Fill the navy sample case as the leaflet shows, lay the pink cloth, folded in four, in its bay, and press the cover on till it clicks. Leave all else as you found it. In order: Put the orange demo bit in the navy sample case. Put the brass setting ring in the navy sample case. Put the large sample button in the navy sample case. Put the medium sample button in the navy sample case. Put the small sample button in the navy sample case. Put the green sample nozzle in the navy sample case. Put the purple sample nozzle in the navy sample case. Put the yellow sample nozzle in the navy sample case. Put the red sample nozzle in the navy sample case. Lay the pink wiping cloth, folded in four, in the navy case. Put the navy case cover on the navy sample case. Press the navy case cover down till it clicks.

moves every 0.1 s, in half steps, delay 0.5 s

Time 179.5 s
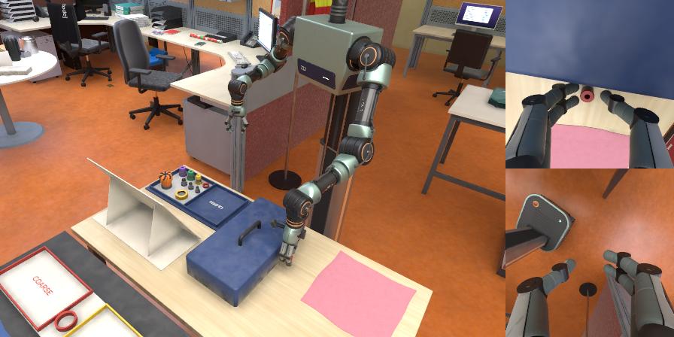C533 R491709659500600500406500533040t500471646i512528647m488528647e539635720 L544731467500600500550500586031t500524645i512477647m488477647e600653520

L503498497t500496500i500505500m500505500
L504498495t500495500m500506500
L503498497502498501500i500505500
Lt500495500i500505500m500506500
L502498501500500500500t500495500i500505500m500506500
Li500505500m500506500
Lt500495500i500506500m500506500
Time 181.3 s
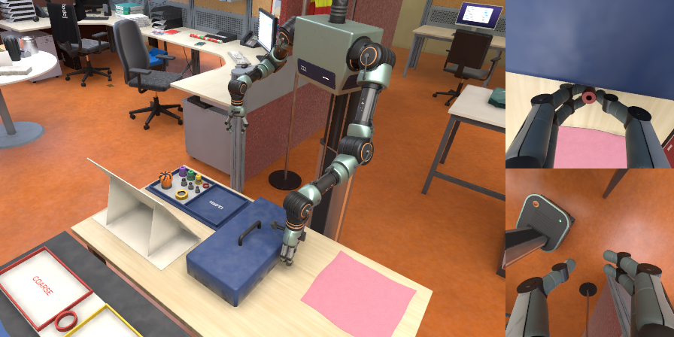C533 R491709659500600500406500533040t500471646i512528647m488528647e539635720 L544732466500600500550500587011t500516645i512486647m488488647e600652519

L506448502i500509497m500509497
L508436507
L512424513500504500500t500487495i500510497m500510496
L519416519500508500500
L524414521500510500500i500510496
L525414524500512500500i500511496
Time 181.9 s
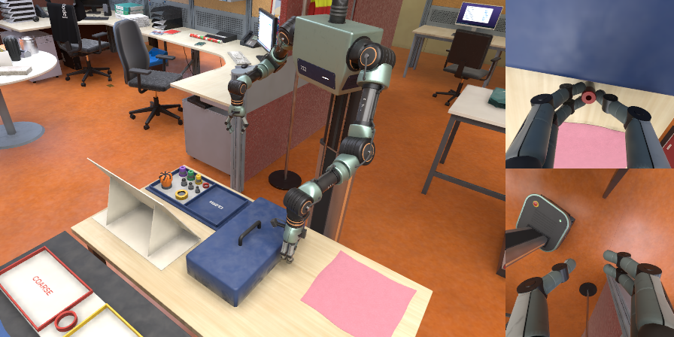C533 R491709659500600500406500533040t500471646i512528647m488528647e539635720 L545726466500600500550500587011t500515645i512486646m488488647e603653519

L522420523502512501500
L519430519502510501500
L518444515501506498500
L513456511501506498500
L507470509
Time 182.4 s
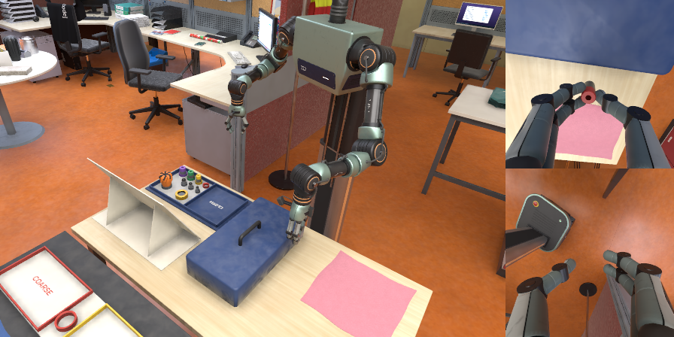C533 R491709659500600500406500533040t500471646i512528647m488528647e539635720 L549704471500600499556501583011t500515645i512486647m488488647e614653517

hold
hold
L502498501
hold
B500497497
